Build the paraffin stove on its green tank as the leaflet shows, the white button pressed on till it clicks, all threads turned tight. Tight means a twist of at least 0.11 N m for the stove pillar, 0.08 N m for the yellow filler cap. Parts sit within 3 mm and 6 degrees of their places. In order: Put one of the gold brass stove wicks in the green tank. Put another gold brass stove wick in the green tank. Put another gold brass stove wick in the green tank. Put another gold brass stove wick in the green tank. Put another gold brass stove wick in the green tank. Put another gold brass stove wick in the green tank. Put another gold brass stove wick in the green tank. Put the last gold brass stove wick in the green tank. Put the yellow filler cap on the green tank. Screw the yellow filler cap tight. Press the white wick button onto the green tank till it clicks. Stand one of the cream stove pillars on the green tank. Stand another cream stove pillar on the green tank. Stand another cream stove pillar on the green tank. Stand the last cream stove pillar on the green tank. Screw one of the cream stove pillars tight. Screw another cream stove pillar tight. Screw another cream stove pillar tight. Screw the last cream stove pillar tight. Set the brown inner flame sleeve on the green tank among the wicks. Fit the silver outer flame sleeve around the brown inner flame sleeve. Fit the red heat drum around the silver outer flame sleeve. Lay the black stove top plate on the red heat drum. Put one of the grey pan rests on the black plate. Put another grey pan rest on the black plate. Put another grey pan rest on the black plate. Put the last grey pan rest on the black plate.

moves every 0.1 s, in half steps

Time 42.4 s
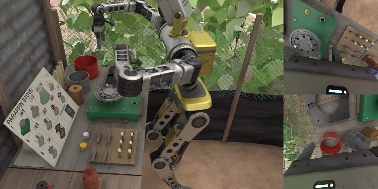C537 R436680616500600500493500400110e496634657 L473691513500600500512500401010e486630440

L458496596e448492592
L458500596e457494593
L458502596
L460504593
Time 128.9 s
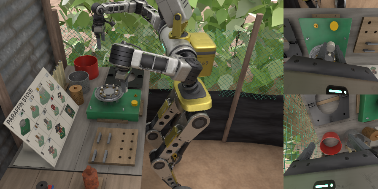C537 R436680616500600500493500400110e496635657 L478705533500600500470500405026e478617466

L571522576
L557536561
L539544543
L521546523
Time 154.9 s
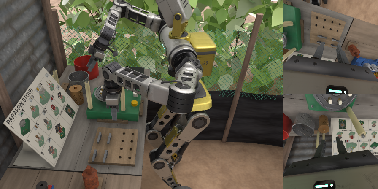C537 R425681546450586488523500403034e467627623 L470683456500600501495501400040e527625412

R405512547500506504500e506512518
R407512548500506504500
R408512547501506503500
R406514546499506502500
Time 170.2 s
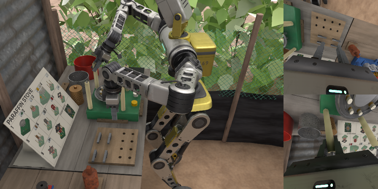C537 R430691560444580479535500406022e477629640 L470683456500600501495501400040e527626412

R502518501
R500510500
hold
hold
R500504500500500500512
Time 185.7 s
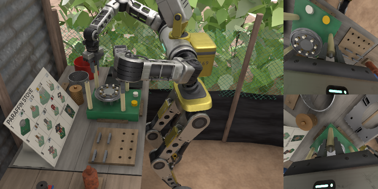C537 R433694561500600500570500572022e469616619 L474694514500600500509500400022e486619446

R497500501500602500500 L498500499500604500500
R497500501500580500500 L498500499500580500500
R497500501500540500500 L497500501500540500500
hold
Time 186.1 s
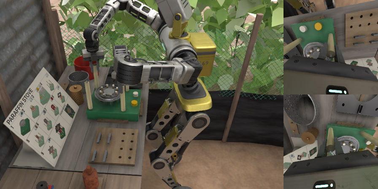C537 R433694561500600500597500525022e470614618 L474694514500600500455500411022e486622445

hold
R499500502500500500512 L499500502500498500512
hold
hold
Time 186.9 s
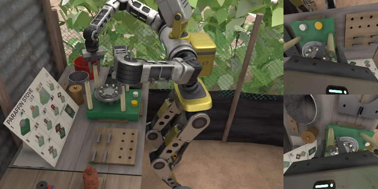C537 R433694561500600500593500537034e469615618 L473694514500600500467500406034e486621445

R500500500500402500500e497512505 L500500500500400500500
R500502500500398500500 L500500500500396500500
R500500500500398500500 L500500500500396500500
R500500500500398500500 L500500500502396501500e505480508
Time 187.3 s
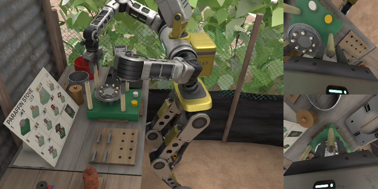C537 R433694561500600500543500590034e469618620 L473694514500600500541500409034e486618446

R500500500500398500500 L500500500502396501500
R500500500500398500500 L502500501500396500500
R500500500500398500500 L500500500500396500500e504482509
R500500500498396499500 L500500500500396500500
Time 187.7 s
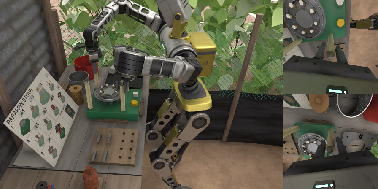C537 R433694561500600500478500598034e468621621 L473694514500600500589500455034e487613448

R500500500498396499500e500508504 L500498500500396500500
R500500500500398500500 L500500500500396500500
R500500500499398502500 L500500500500396500500e507476511
R500500500500398500500 L500500500500396500500
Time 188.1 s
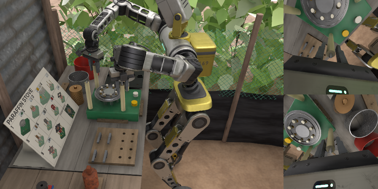C537 R433694561500600500411500546034e468623622 L473694514500600499592500540034e488609450

R500500500500398500500 L500498500500396500500
R500500500500398500500 L500500500502396501500e508474514
R502502501500398500500 L500500500500396500500
R500500500500398500500 L500500500500398500500
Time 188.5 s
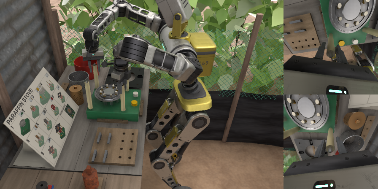C537 R433694561500600500404500472034e467626623 L473694514500600499537500593034e490604453

R500500500500398500500e500502500 L500500500500398500500
R500500500500396500500 L500500500500396500500e512472522
R500500500500396500500 L502500501500396500500
R500500500500398500500 L500500500500396500500
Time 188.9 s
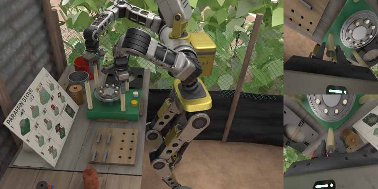C537 R433694561500600500450500413034e467628624 L473694514500600500462500592034e492598457

R500500500500398500500 L500500500500396500500
R500500500500398500500 L500500500500396500500
R500500500500398500500e498504499 L500500500500396500500
R498500499500404500500 L500500500500404500500
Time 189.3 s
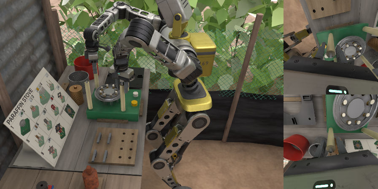C537 R433694561500600500524500403034e467630624 L473694514500600500408500539034e495592463

R500500500500440500500 L500500500500440500500
R500500500500478500500 L500500500500478500500
R500500500
R500500500500500500481 L500500500500500500481
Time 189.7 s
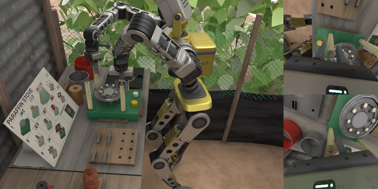C537 R433694561500600500549500413034e467630624 L473694514500600500401500512034e497590466

hold
hold
hold
R500500500500508500500 L500500500500508500500
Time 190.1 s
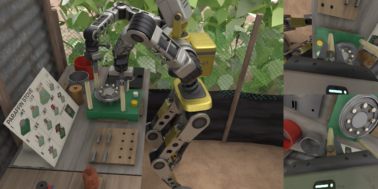C537 R433694561500600500549500413022e467630624 L473694514500600500401500512022e497590466

R500500500500544500504 L500500500500544500504
R500500500500582500500 L500500500500582500500
R500500500500598500500e500488496 L500500500500600500500
R500500500500602500500 L500500500500604500500
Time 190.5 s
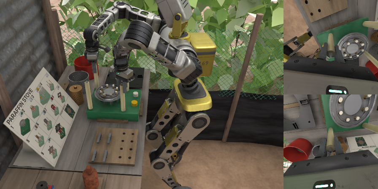C537 R433694561500600500501500400022e467629624 L473694514500600500419500559022e494594461

R500500500500602500500 L500500500500604500500
R500500500500602500500 L500500500500604500500e489524479
R500500500500602500500 L500500500500604500500
R500500500500602500500 L500500500500604500500
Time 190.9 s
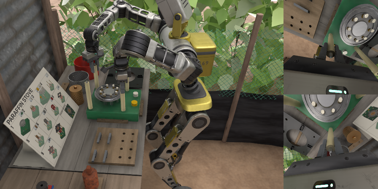C537 R433694561500600500425500434022e467627624 L473694514500600500494500600022e491600456

R500500500500604500500e500490496 L500500500500604500500
R500500500500604500500 L500500500500604500500
R498500499500602500500 L500500500500604500500
R498500499500602500500e501486494 L500500500500604500500e493520489
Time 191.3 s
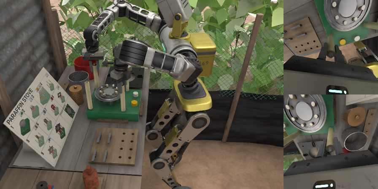C537 R433694562500600500400500504022e467626623 L473694514500600500566500575022e489607451

R498500499500602500500 L500500500500604500500
R498500499500602500500 L500500500500604500500
R498500499500604500500 L500500500499604502500
R498500499500604500500e501486494 L500500500499604502500e496516491
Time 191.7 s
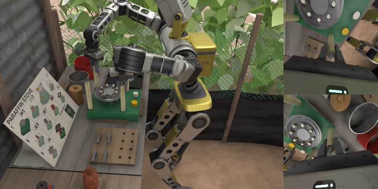C537 R433694561500600500424500565022e468623622 L473694514500600500598500517022e488611449

R498500499500602500500 L500500500500604500500
R498500499500602500500 L500500500500604500500
R497500498500602500500 L500500500500604500500e497514493
R497500501500604500500 L500500500500604500500
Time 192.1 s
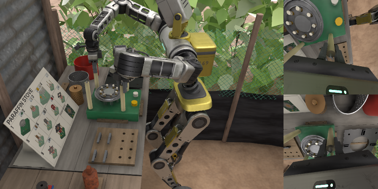C537 R433694561500600500490500600022e468620621 L473694514500600500582500443022e487615447

R497500501500604500500e504480490 L500500500500604500500
R497500501500602500500 L500500500500604500500
R497500501500602500500 L500500500500604500500e499512494
R497500501500604500500 L500500500500604500500
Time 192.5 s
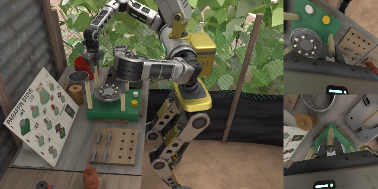C537 R433694561500600500569500572022e469617620 L473694514500600500509500400022e486619446

R497500501500604500500 L500500500500604500500
R497500501500596500500 L500500500500596500500
R497500501500560500500 L500500500500560500500
L500500500500522500500
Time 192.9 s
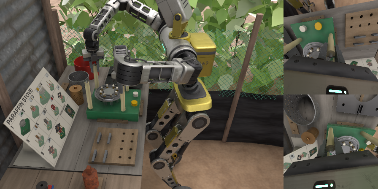C537 R433694561500600500597500524022e469614618 L473694514500600500455500410022e486622445

Le502492501
R499500502500500500500
hold
hold
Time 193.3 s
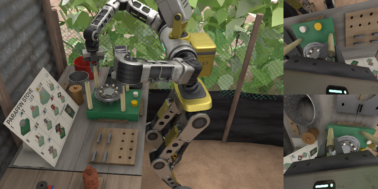C537 R433694561500600500597500524022e470614618 L473694514500600500455500411022e486621445

R499500502500500500512 L500500500500500500512
hold
hold
hold
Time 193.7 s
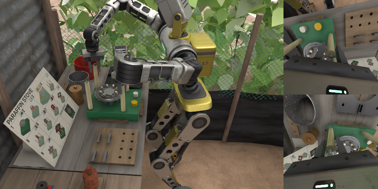C537 R433694561500600500597500524034e470614618 L473694514500600500455500411034e486621445

R500500500500492500500 L500500500500492500500
R500500500500456500500 L500500500500458500500
R500500500500420500500 L500500500500420500500
R500500500500402500500e497512505 L500500500502400501500e502484504
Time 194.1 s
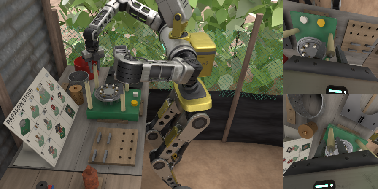C537 R433694561500600500585500552034e469616619 L473694514500600500484500401034e486620445

R500502500500398500500 L500500500502396501500
R500500500500396500500 L500500500500396500500
R500500500500396500500 L500500500500396500500e504482509
R500500500500398500500 L500498500500396500500
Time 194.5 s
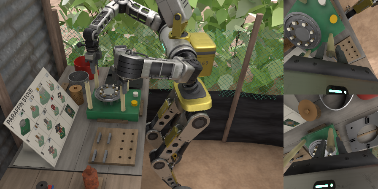C537 R433694561500600500515500599034e468619621 L473694514499600500566500425034e487617446

R500500500500398500500 L500498500500396500500
R500500500500398500500e498508503 L498500499500396500500e504482509
R500500500500398500500 L500502500500396500500
R501500498500398500500 L500500500500396500500
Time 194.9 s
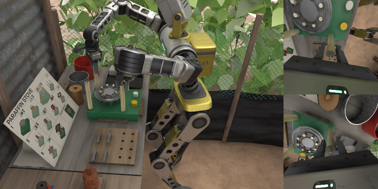C537 R433694561500600500443500582034e468622622 L473694514500600499600500492034e487613448

R500500500500398500500 L500500500500396500500e505478510
R500500500498398499500 L500500500502396501500
R500500500498396499500 L500500500502396501500
R500500500500396500500e499506502 L500500500500396500500e506478513
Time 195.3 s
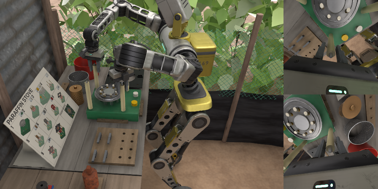C537 R433694561500600500402500519034e468625623 L473694514500600500576500564034e489609450

R500502500500398500500 L500500500500396500500
R500500500500398500500 L500498500500396500500
R500500500500398500500 L502500501500396500500e508474517
R500500500500398500500 L500500500500396500500
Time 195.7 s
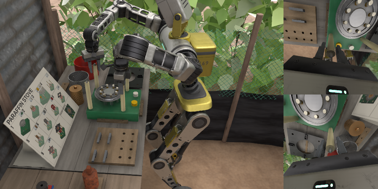C537 R433694561500600500411500454034e467627623 L473694514500600499519501598034e490604454

R500500500500398500500e499506502 L500500500500396500500
R500500500500398500500 L500500500500396500500
R500500500500398500500 L500500500500396500500
R500500500500398500500 L500500500500396500500e515470526
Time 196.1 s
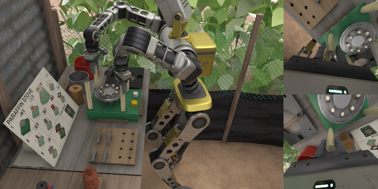C537 R433694561500600500476500403034e467629624 L473694514500600500437501577034e492598458

R500500500500396500500 L500500500500396500500
R500500500500396500500e500502500 L500500500500398500500
R500500500500404500500 L500500500500404500500
R500500500500440500500 L500500500500440500500
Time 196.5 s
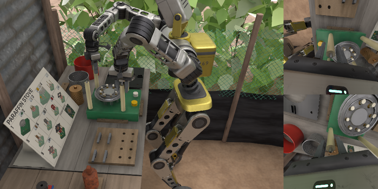C537 R433694561500600500541500409034e467630624 L473694514500600500403500522034e496592464

L500498500500478500500
hold
R500500500500500500481 L500500500500500500481
hold
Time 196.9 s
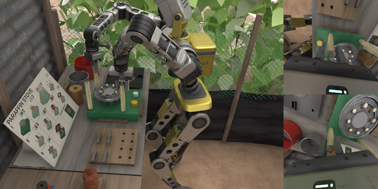C537 R433694561500600500549500413022e467630624 L473694514500600500401500512022e496591465

hold
hold
R500500500500508500500 L500500500500508500500
R500500500500544500504 L500500500500544500500
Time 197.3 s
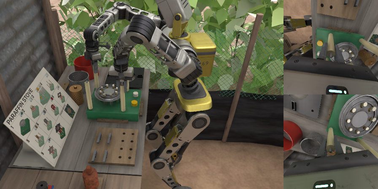C537 R433694561500600500547500412022e467630624 L473694514500600500401500515022e496591465

R500500500500580500500 L500500500500582500500
R500500500500598500500e501490498 L500500500500600500500
R500500500500602500500 L500500500500604500500
R500500500500602500500 L500500500501604498500
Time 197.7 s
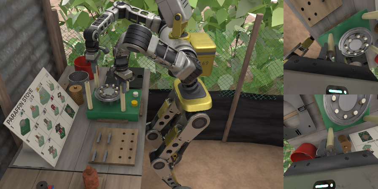C537 R433694561500600500482500402022e467629624 L473694514500600499433500574022e493597459

R500500500500602500500 L500500500501604498500
R500500500500604500500e502488497 L502500501500604500500e491524480
R500500500500604500500 L500500500500604500500
R500500500500602500500 L500500500500604500500
